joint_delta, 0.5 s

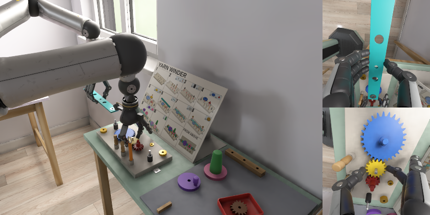R joints 98 8 -115 87 -66 9 147, 527 -9 846, 0 1 -100, 92 38 0, 46, tips 0 -33 145, 23 84 143, 0 31 146, -23 85 143. L joints 114 47 -125 108 -71 13 -26, 495 286 915, -5 0 -100, 99 11 -5, 30, tips 0 25 145, 23 -22 146, 0 -23 146, -23 -23 146. Torso joints 716. Base. Camera 215 -770 1422, 45 76 -47, 86 -51 -1

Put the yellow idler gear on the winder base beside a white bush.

R513506510510488508503512t500495500i500509494m500507500r500510493 L500500500500500500500485t500475490i500512496m500514496r500513496 B500500500
